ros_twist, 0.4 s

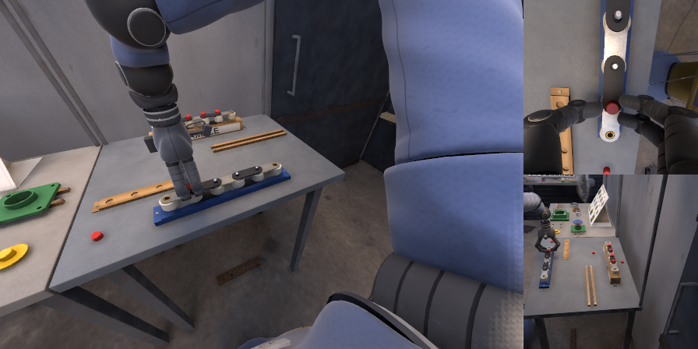R 509 -16 67, -2 -2 -100, -100 -1 2, 22, tips 0 -23 158, 15 22 161, -15 21 160. Base. Camera 131 -40 384, 69 -33 -64, -43 -90 0

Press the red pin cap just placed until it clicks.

twist: {linear: {x: -0.044, y: -0.002, z: 0.033}, angular: {x: 0.04, y: -0.05, z: 0.00}}
gripper: {position: 0.022}
thumb: {thumb_x: 0.000, thumb_y: 0.000, thumb_z: 0.000}
index: {index_x: 0.000, index_y: 0.000, index_z: 0.000}
middle: {middle_x: 0.000, middle_y: 0.000, middle_z: 0.000}
cmd_vel: {linear: {x: 0.000, y: 0.000}, angular: {z: 0.000}}
